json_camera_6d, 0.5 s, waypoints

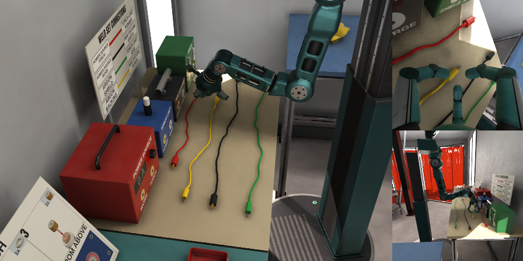R 68 -151 1613, 19 22 96, 91 -39 -9, 34, tips 0 -25 136, 22 12 136, -22 13 136. Base. Camera 943, -5 -78 -62
{"arm": {"position": [0.068, -0.151, 1.613], "rotation": [-0.359, -0.893, 0.271, 0.914, -0.395, -0.091], "gripper": 0.034, "thumb": [0.000, -0.025, 0.136], "index": [0.022, 0.012, 0.136], "middle": [-0.022, 0.013, 0.136]}, "base": [0.000, 0.000, 0.000]}

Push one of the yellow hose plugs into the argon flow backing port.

{"arm": {"position": [0.074, -0.147, 1.618], "rotation": [-0.364, -0.891, 0.270, 0.913, -0.399, -0.086], "gripper": 0.034, "thumb": [0.000, -0.025, 0.136], "index": [0.022, 0.013, 0.136], "middle": [-0.023, 0.012, 0.136]}, "base": [0.000, 0.000, 0.000]}
